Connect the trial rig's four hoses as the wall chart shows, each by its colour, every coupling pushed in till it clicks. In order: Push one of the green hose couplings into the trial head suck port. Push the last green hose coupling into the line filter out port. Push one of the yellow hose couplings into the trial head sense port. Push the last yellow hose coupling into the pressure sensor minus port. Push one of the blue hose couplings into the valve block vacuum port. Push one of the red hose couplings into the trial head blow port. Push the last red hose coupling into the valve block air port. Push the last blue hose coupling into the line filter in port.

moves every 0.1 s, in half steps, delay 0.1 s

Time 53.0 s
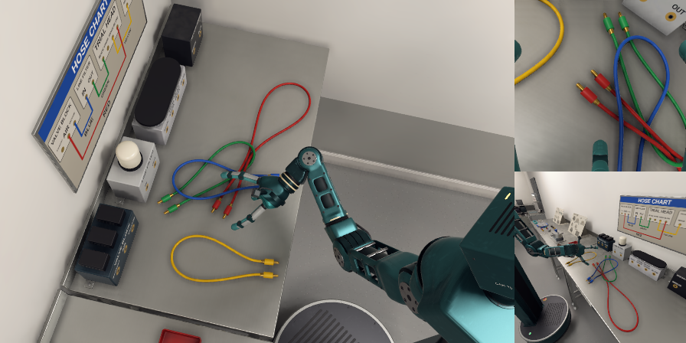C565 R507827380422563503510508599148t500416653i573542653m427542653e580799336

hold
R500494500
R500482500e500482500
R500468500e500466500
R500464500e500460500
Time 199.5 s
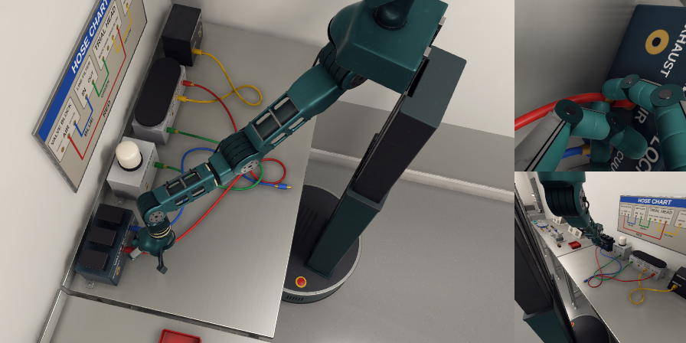C565 R436849346448584487417454532018t500529604i510506648m490506648e506778392

R487498504
R495498503
R503498501
R504498500
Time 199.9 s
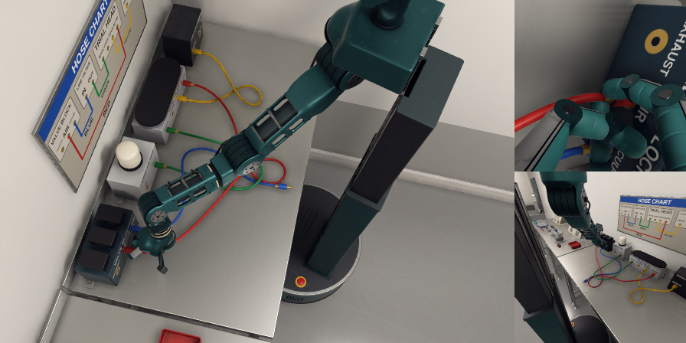C565 R436849346447584487418453533018t500529605i510506649m490506649e508781393

R507500501
Rt500500499
R506500499
hold
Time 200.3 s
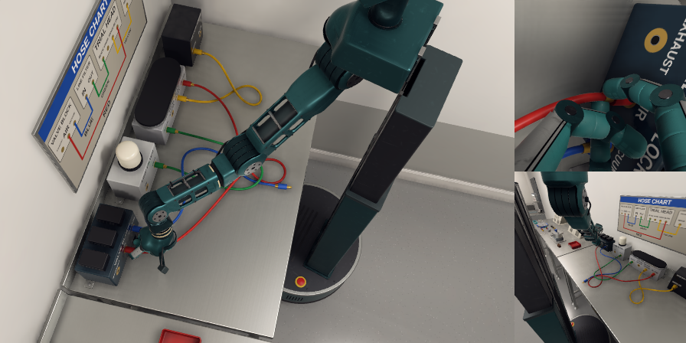C565 R437849347446583488419452533019t500529604i510506649m489506649e510783394

Rt500500501
Ri500500497m500500497
Rt500500502i508505499m492505499
Ri508505499m492505499
R504498500i508505498m492505498
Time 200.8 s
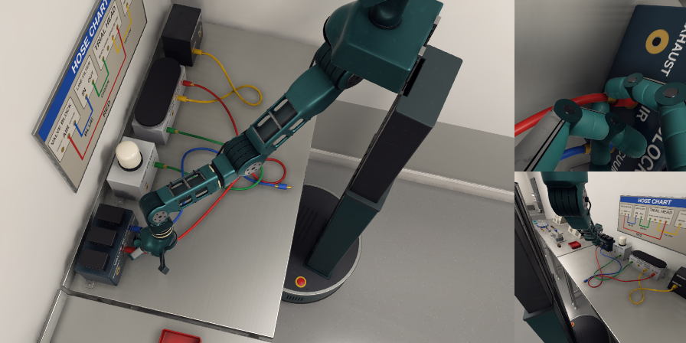C565 R437849346446583488418452533025t500529606i514508648m486508648e510783394

R501500502i506504502m494504502
Rt500500499i502501504m498501504
Rt500500498i498499503m502499503
Ri498499503m503499503
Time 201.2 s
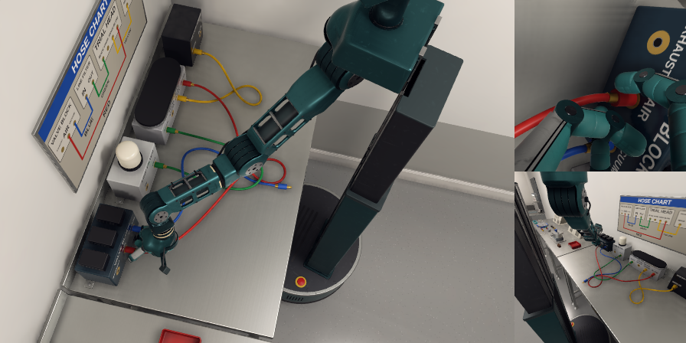C565 R438849346446583488418452533036t500529606i521512650m479512651e510783394

hold
Rt500500501
hold
Rt500500502
hold
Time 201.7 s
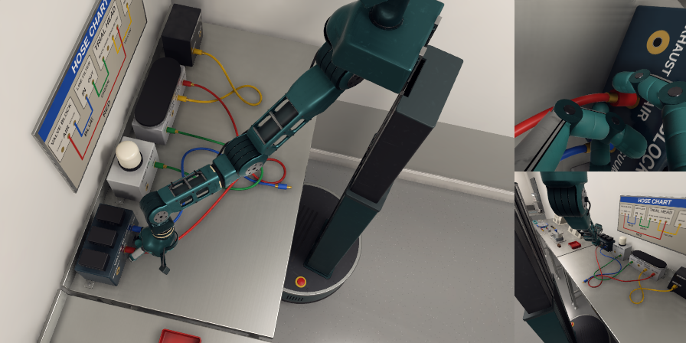C565 R438849346446583488418452533032t500529606i519511652m481511653e510783394

R500498500
R500488500e500490500
R500474500e500474500
R500460500e500462500
R501458502e500458500
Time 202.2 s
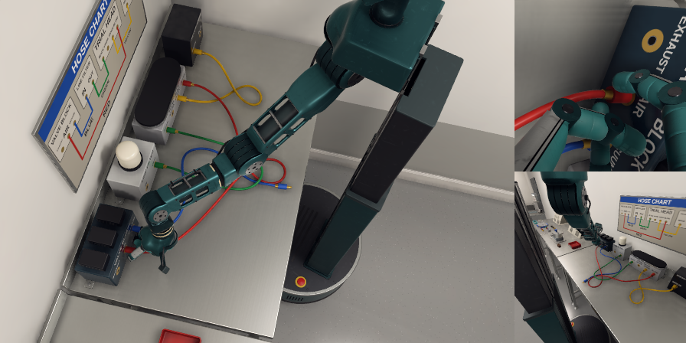C565 R438846346446583488418452533032t500529606i519511652m481511653e510781394

R501466502e500462500
R500482500e500476500
hold
R500500500
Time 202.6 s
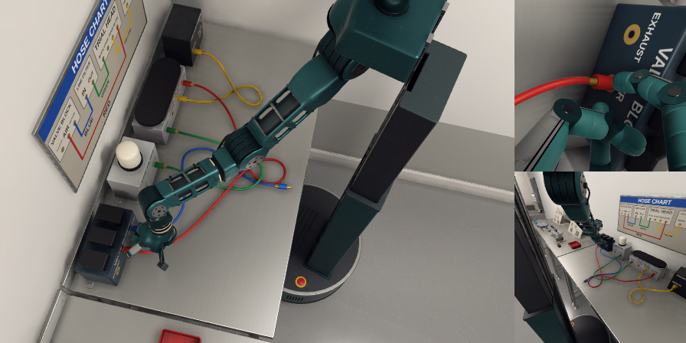C565 R438839346446583488418452533032t500529607i519511652m481511653e510774394

hold
hold
R523502516498488505500
R549502532498476510500
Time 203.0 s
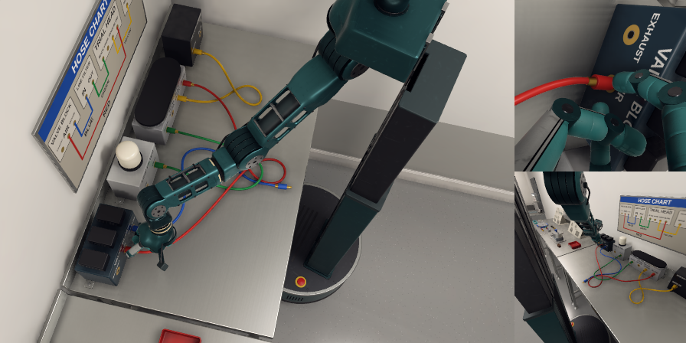C565 R438839346446583488418452533032t500529606i519511652m481511653e510774394

R573506549498462514500
R579502553500452518500
R585504557503442521500
R580502555508438521500
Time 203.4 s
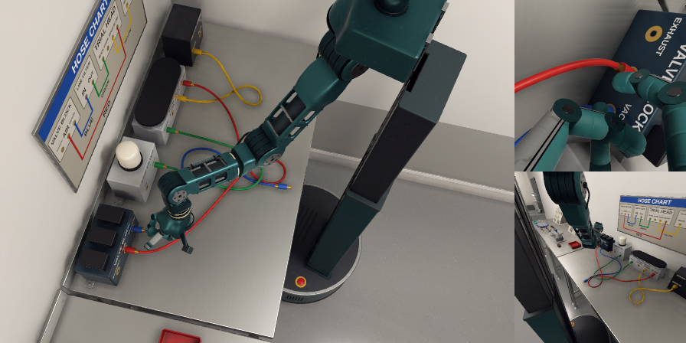C565 R450840354444578473417445513032t500529606i519511652m481511653e525790405

R576502552510436520500
R570502548511436519500
R566502546515436517500
R562500546517438516500
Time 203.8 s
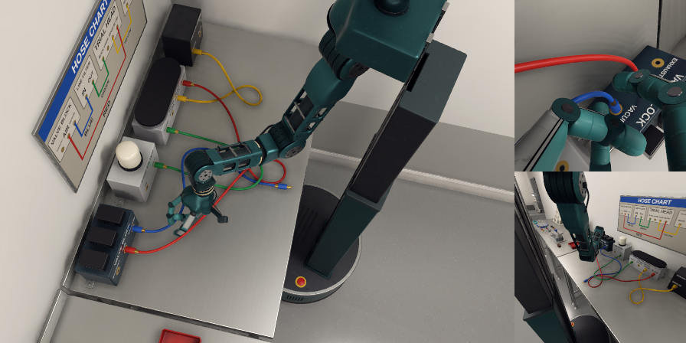C565 R466840365450572453429434475032t500529606i519511652m481511653e540799416

R558498543516438515500
R558498541516438515500
R557500539518436514500
R554500538517436512500
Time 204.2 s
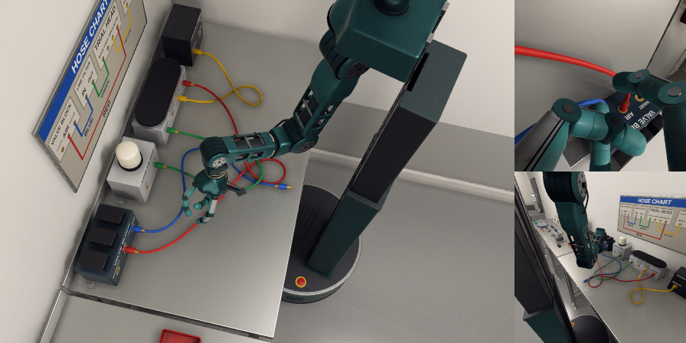C565 R479839374466573441456432441032t500529606i519511652m481511653e550802421

R553498537516436510500
R555498536514436511500
R555500536514436511500
R555500536514436511500
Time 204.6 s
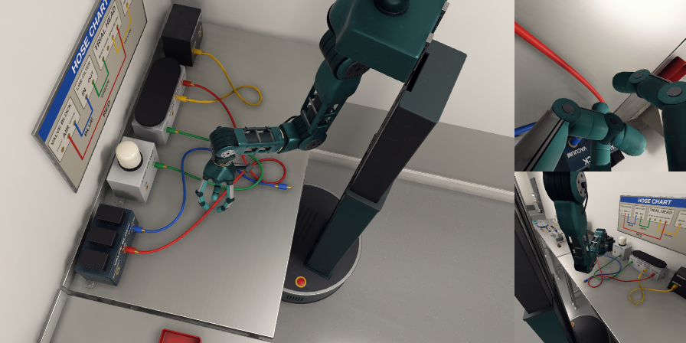C565 R490839382487578439494438422032t500529607i519511652m481511653e556803424

R554500534512434507500
R556500533512434506500
R559502534512434503500
R561502535512434501500
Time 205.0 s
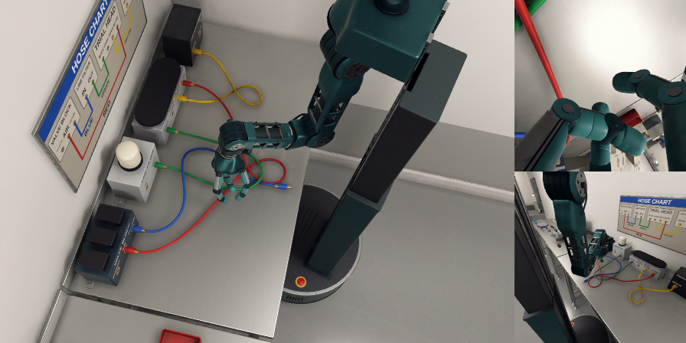C565 R502839389510583445535445424032t500529606i519511652m481511653e562804427

R564504536508434498500
R567506537507434497500
R572508539505434493500
R575512539506436490500
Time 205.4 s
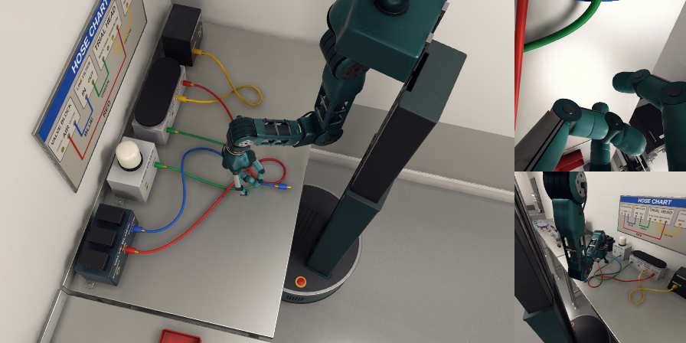C565 R516840397532586461567450445032t500529607i519511652m481511653e568804429

R572518539504444489500
R563522534503454488500
R547528524501468488500
R529528515500478491500
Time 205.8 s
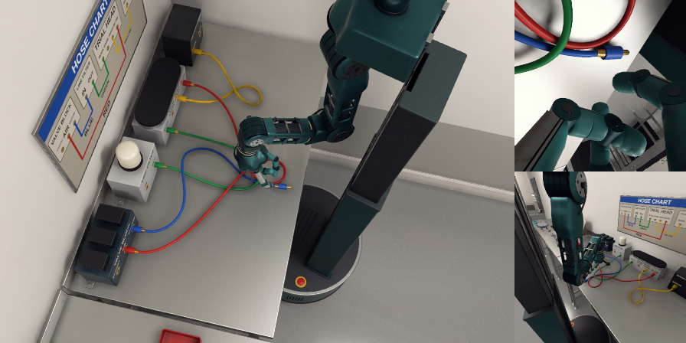C565 R531844406551584481580446473032t500529606i519511652m481511653e577803431

R512518507500488496500
hold
hold
R500500500
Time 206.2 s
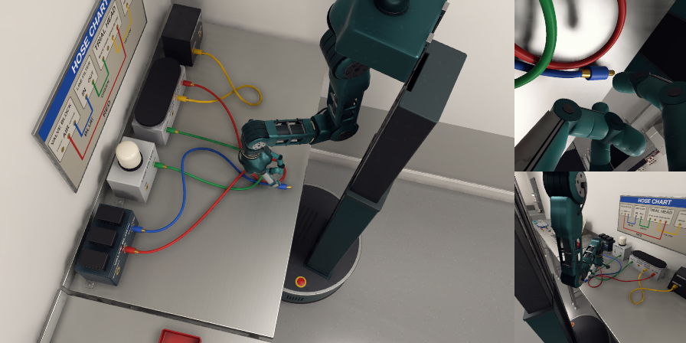C565 R535847408556582486580442482032t500529606i519511652m481511653e579803432

R502502499
R502504495500498500500
R501508488501496502500
R504514485501490502500
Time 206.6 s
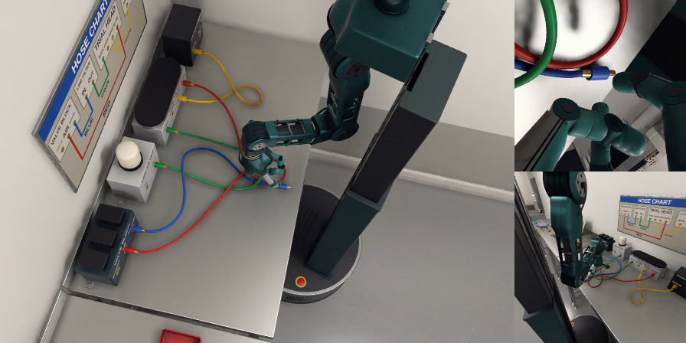C565 R535848408556582487580443482032t500529606i519511652m481511653e579803432

R508522485501486502500
R508526485501486502500
R507530488501486502500
R504528489501490502500
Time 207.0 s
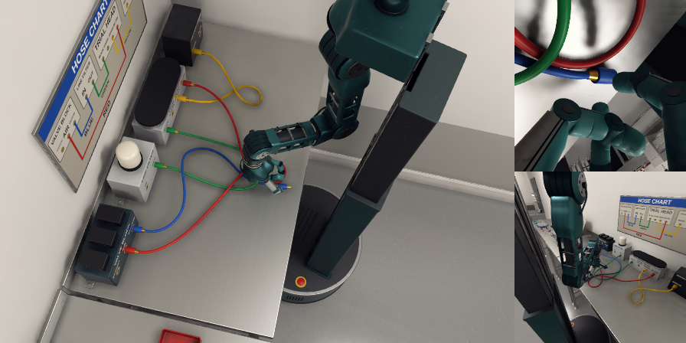C565 R537853405556583493582444489032t500529606i519511652m481511653e579803434

R500524487500494500500
R499514479
R499506470i499500500
R499502465i498499500
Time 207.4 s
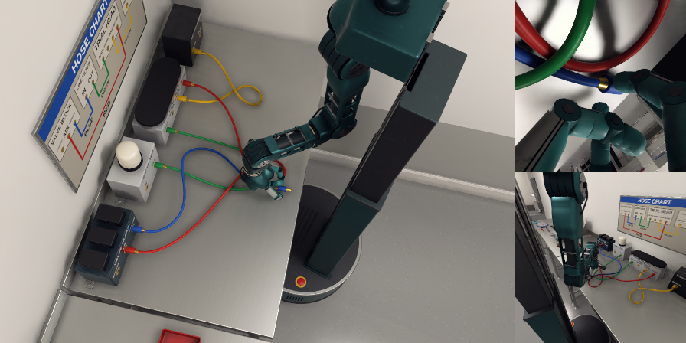C565 R537857401556583496582444492032t500529607i520511652m481511653e577803434

R499500465
R500496467
R499492471i500500501
R500482487i501500500
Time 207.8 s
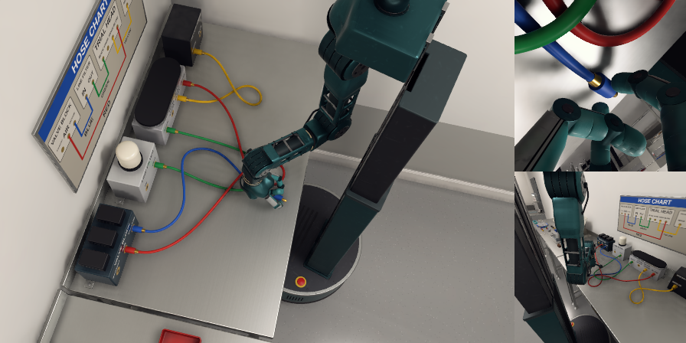C565 R537857394556583496582444492031t500529606i518510652m481511653e573804433

R498472501
R494468510
R491472513
R490478516
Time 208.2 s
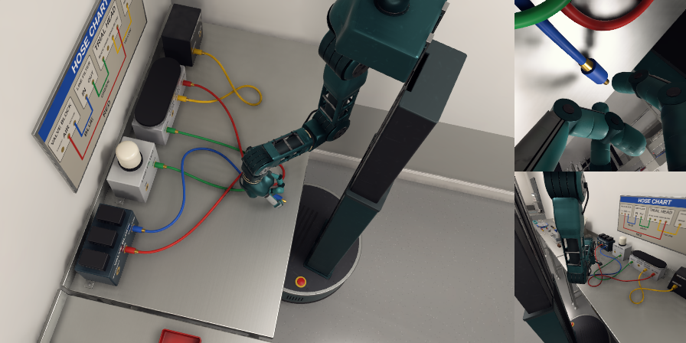C565 R536851394556583495583444492032t500529606i519511652m481511653e572804433

R492482515
R492488511
R495492507
hold
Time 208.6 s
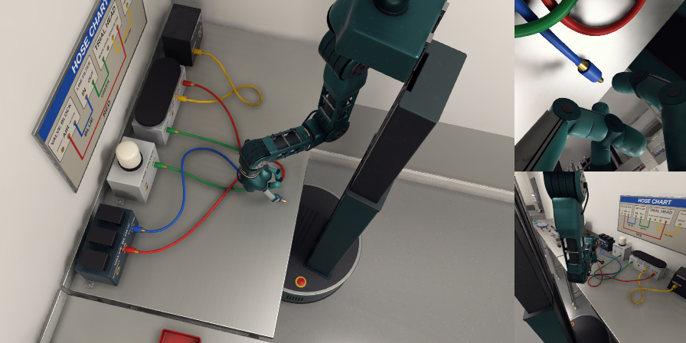C565 R534848397556583495582444492032t500529606i519511652m481511653e572804432

hold
hold
R497506504500508500500
R494510505500518500500
R493514508500526500500
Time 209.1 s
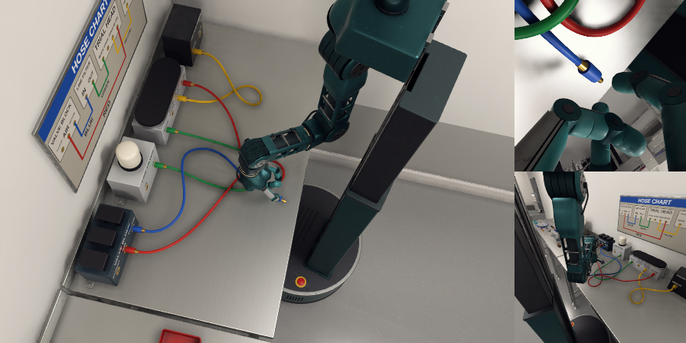C565 R534848397556583494582444491032t500529606i519511652m481511653e572804432

R493514508500530500500
R495514509500534500500
R495516507500534500500
R496520506500532500500
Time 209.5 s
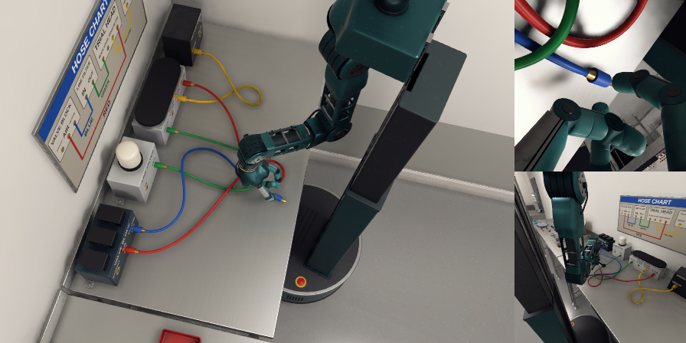C565 R532851398554583482578444474032t500529607i519511652m481511653e574804432

R498522505500526500500
R499526503500516500500
R498528501
R500522500
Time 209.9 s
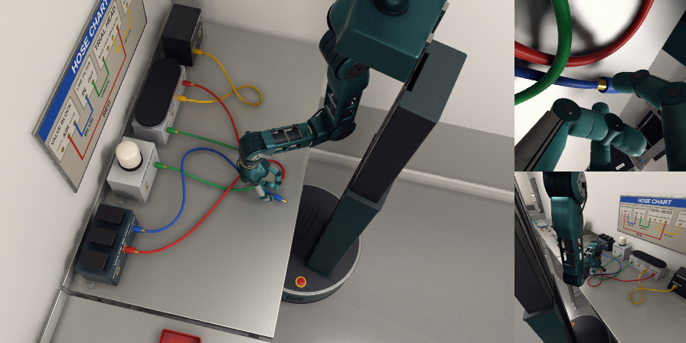C565 R532855399550582473572443460032t500529606i519511652m481511653e577803432

R500514500
hold
hold
R500500500
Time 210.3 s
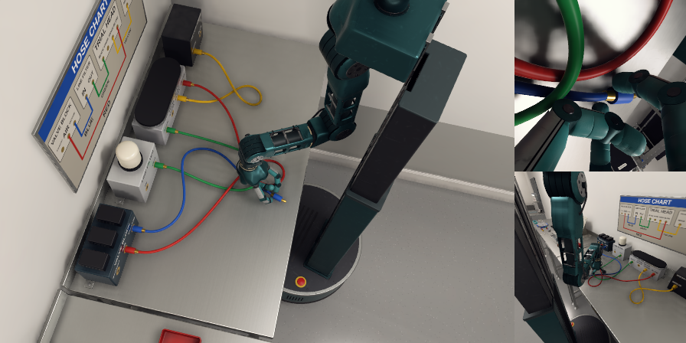C565 R532859399550582472572443460032t500529607i519511652m481511653e577803432

hold
Ri492495500m508495500
Ri482490490m501500500
Ri482490490m514492496
Ri483490489m518490490
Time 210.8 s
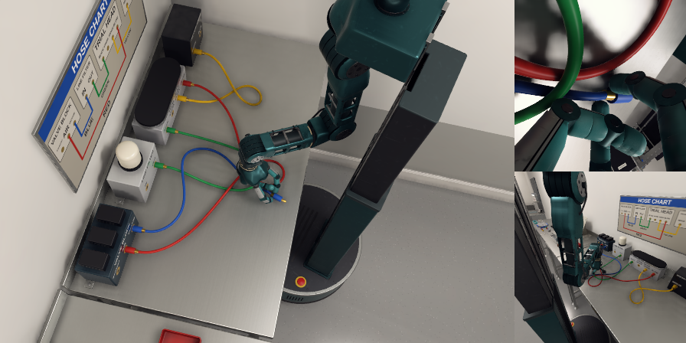C565 R532858399549582472572443460026t500529606i513507651m483510654e577803432

Ri484491487
Ri484491487
hold
Rt500500498
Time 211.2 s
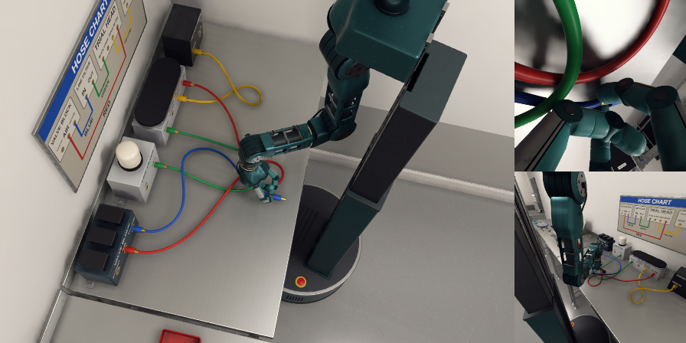C565 R532858399549582472572443460019t500529607i505503646m484509653e577803432

hold
Ri486492488
hold
Ri487493489
hold
Rt500500502i507504503m498501500
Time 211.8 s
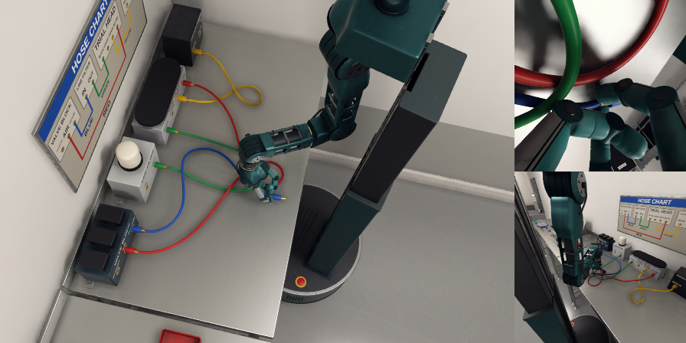C565 R532859399549582472572443460019t500529604i504502646m484509653e577803432

Ri510506501m496502500
Ri509505499m495503500
Ri509505500m495503501
Rt500500498i511506503m499501500
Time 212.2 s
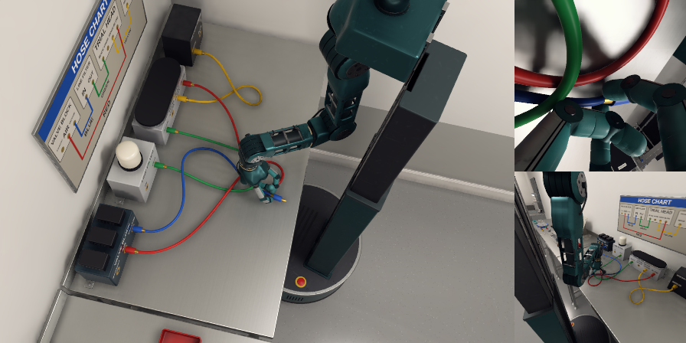C565 R532859399549582472572443460026t500529606i511507646m481511653e577803432

Ri507504506m501499500
Ri502501504
Ri499500503m502499500
Rt500500501
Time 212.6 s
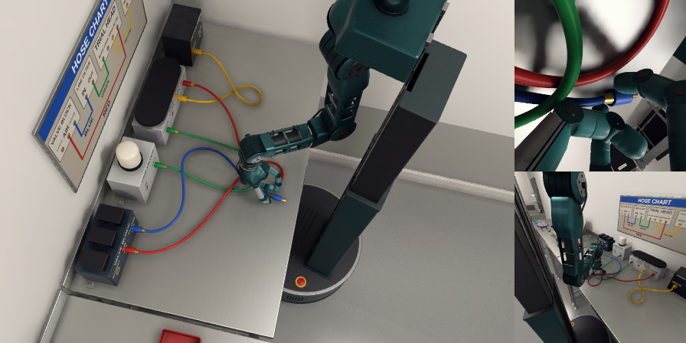C565 R532859399549582473572443460034t500529604i520512651m480512653e577803432

hold
Rt500500502m502499499
Rm503498498
hold
R500500500500498500500m501500500
R497500495498486496500i500500501m499501501
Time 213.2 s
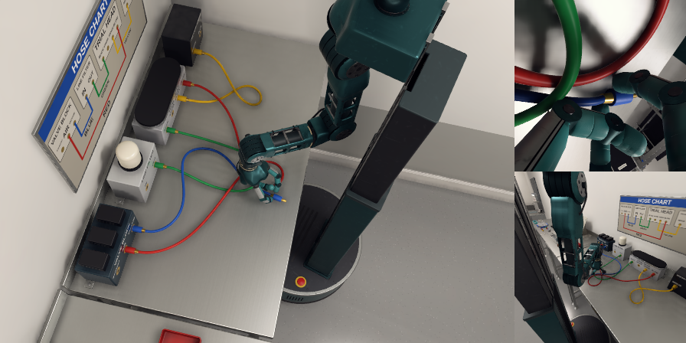C565 R532859399549583473572443460031t500530606i519511652m483510651e577803433

R497498488496474495500
R495498489496478497500
hold
hold
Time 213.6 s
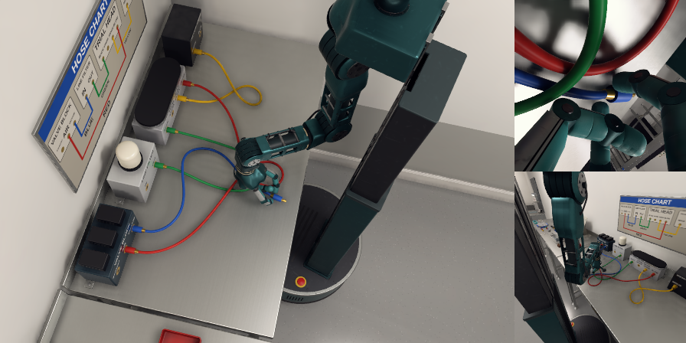C565 R531858397554581478576441471031t500529607i519511653m482510652e574804431

hold
hold
Ri490494500m509495501
Ri482490490m518490490
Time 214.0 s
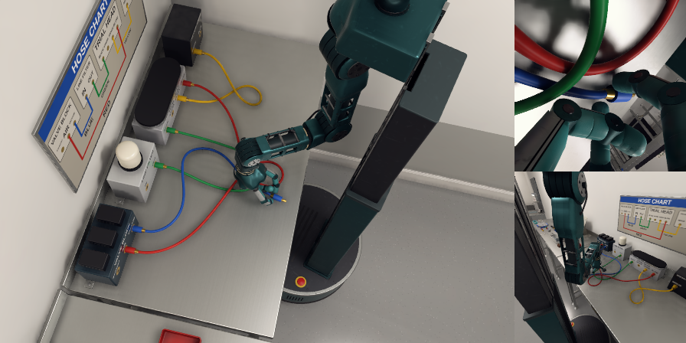C565 R531858398554581478576441471031t500530606i519511653m482510652e574804431

Ri482490490m518490490
Ri483490489m518490489
Ri483490489m517490489
hold
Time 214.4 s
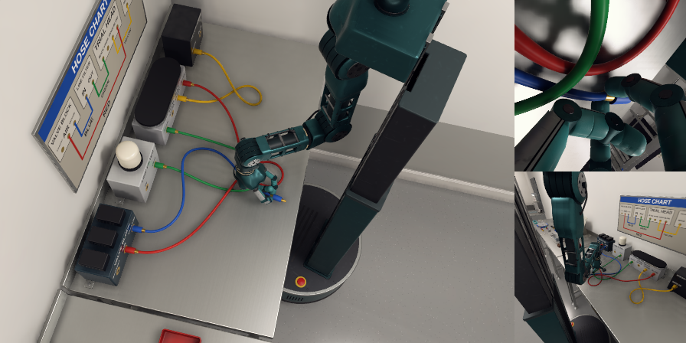C565 R531858397554581478576441471021t500529607i512507651m489507651e574804431

Rm517490488
hold
Rt500500498
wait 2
R501480493
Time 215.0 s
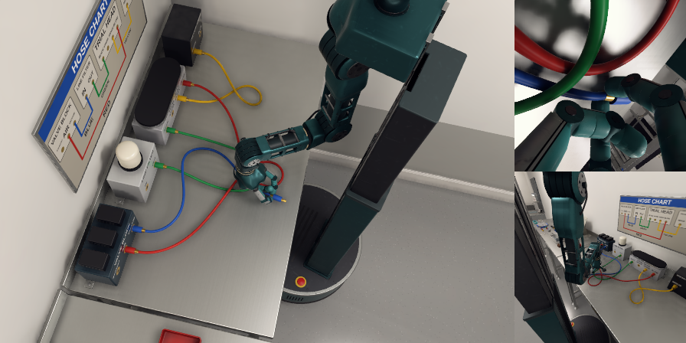C565 R531858398554581478576441471021t500529605i512507651m489507651e574804431

R501460479499504503500
R497454453496520506500
R495462429494538505500
R489468417493554503500
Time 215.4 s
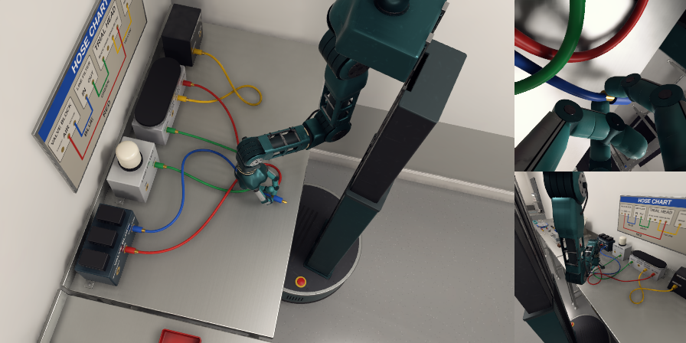C565 R531852393551582474575443467021t500529605i512507651m489507651e573804432

R482470417492562502500
R473472426492566502500
R465476437491566500500
R458478449491566500500
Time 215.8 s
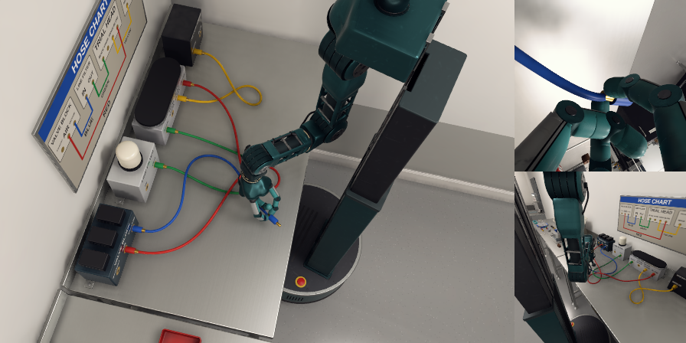C565 R527846376533581452557442442020t500529605i511506650m489506650e570804431

R452478461490566498500
R447478477492566497500
R444482489492566497500
R443484501494564496500
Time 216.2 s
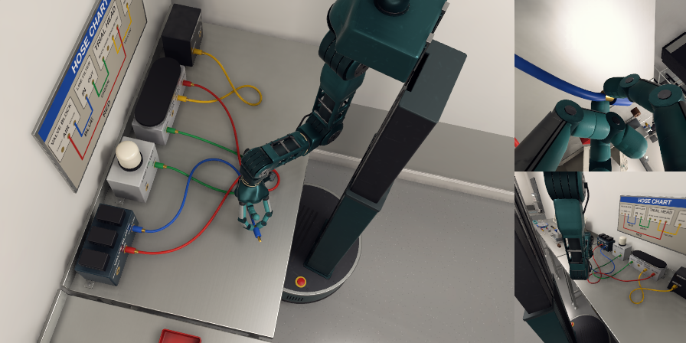C565 R517841367507578438525438426020t500529605i511506650m489506650e567804429

R443486510494564496500
R444490518495566498500
R447494523495566498500
R449494527494566496500
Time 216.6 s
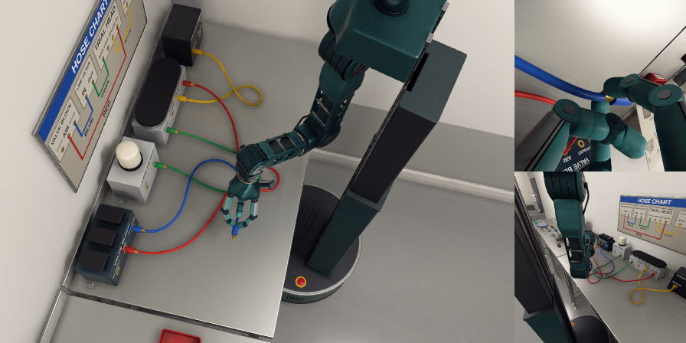C565 R504839368479575437488435425020t500529605i511506650m489506650e565804428

R450496531494566496500
R452498534494566496500
R451500537494566496500
R449502538494566496500
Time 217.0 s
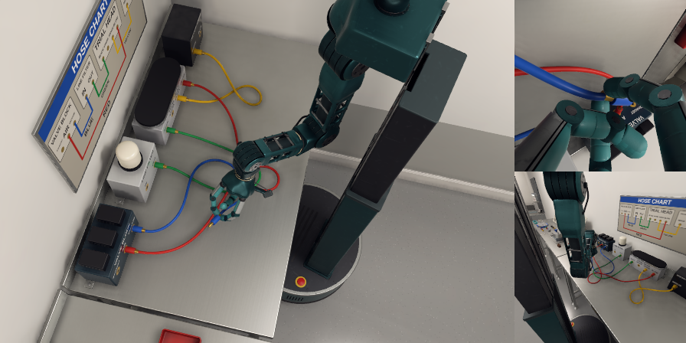C565 R493838374454574450454432443020t500529605i511506650m489506650e564804427

R448502540496564495500
R448504545496564495500
R445506547496566495500
R440510551497566495500
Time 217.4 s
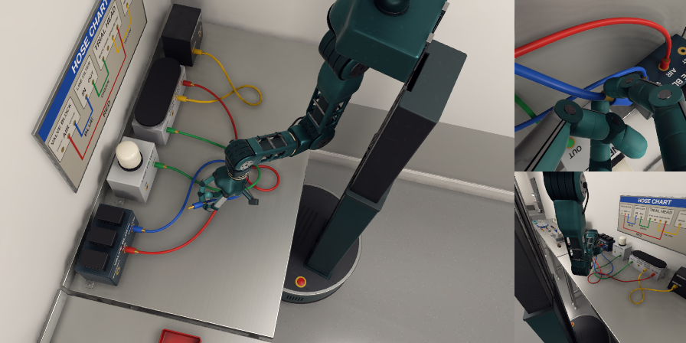C565 R482838383438574473432433472020t500529605i511506650m489506650e560804425

R436512555499564494500
R439514554502556490500
R445514547503544488500
R456514532503530488500
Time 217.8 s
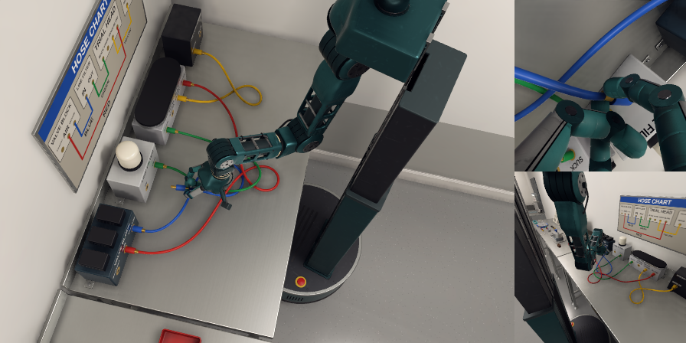C565 R469841395436577501423436506019t500529605i511506650m489506650e551803421

R469512519504520489500
R484506508
hold
hold
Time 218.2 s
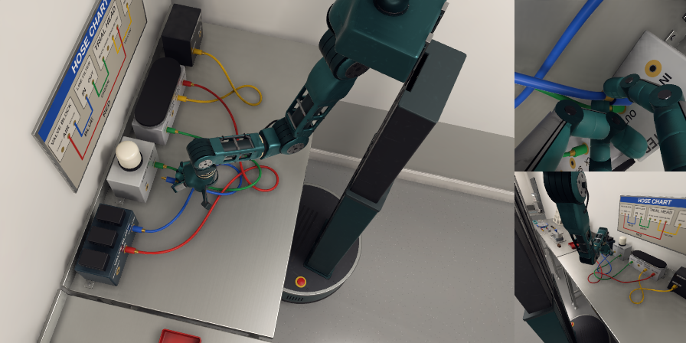C565 R462844400443581513421442517020t500529605i511506650m489506650e541800419

hold
R494506492496500497500
R488512484495500494500
R478516477491498491500
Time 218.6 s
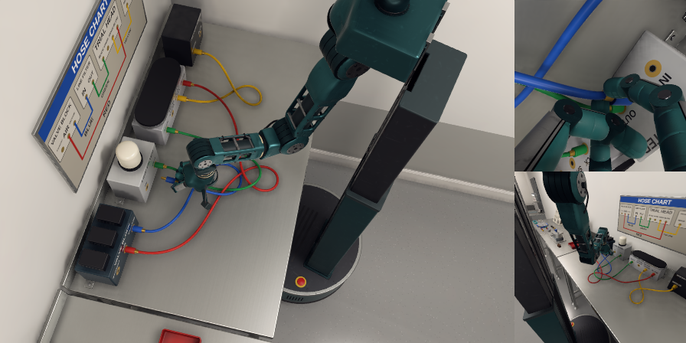C565 R462844399443582512420442518019t500529605i511506650m489506650e541800418

R473518477488498488500
R469514482489498490500
R468510489492498493500
R473506495
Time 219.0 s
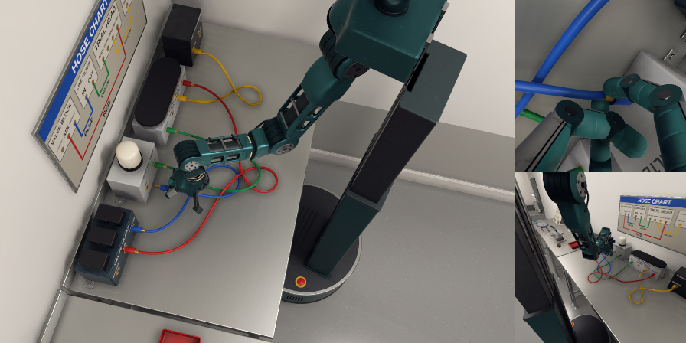C565 R457847395449586506416449521020t500529605i511506650m489506650e533797417

R479502499497500499500
R483500502
R482498504
R483500506
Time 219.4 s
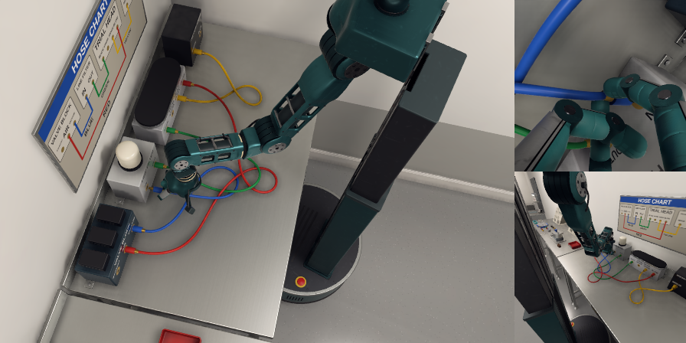C565 R452848394451587504415451521020t500529605i511506650m489506650e528795416

R485500505
R484498503
R482498504
hold
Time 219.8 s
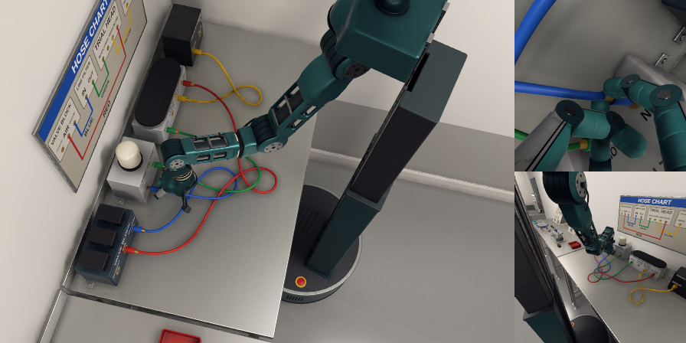C565 R450848395451587504415452521019t500529605i511506650m489506650e526793416

R487500502
hold
hold
R484498503
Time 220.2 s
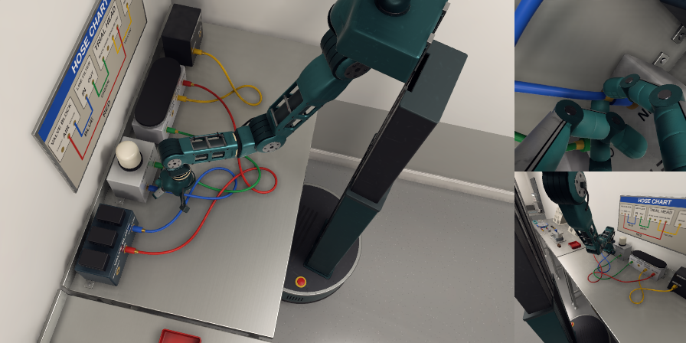C565 R449848395451587504415452521019t500529605i511506650m489506650e525793416

R476500505
R468498507
R463496507t500500502
R461498508
